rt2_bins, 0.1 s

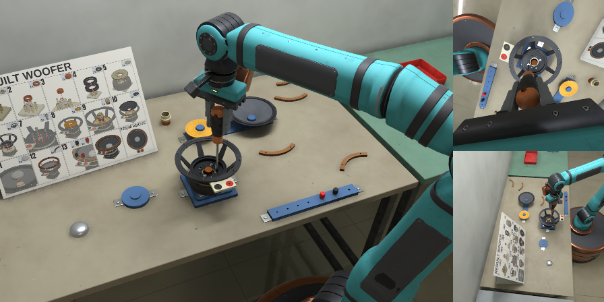R 392 246 218, -2 2 -100, 71 71 0, 33. Camera -450 467 901, 72 -21 -66, -25 -97 3

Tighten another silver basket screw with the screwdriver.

0 128 127 128 128 128 86 201
